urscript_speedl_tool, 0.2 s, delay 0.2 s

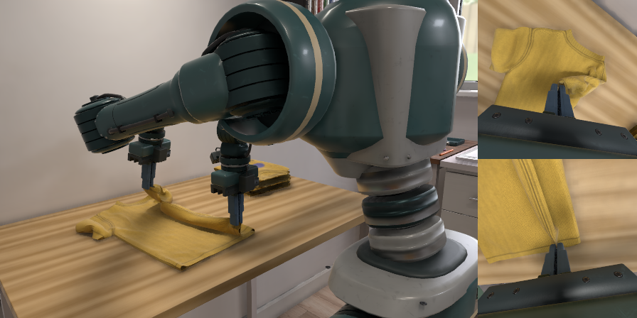R -14 338 811, 0 100 -1, 68 1 73, 2. L -252 295 966, -17 98 9, 50 1 86, 3. Base. Camera 1186, -1 23 97, 100 2 0

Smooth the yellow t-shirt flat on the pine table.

speedl(in_tool([0.000, -0.009, 0.028, 0.00, 0.00, 0.00]), a=5) # right
rq_move(246) # right
speedl(in_tool([-0.009, -0.020, 0.073, 0.05, -0.04, -0.10]), a=5) # left
rq_move(246) # left
set_base([0.000, 0.000, 0.00])
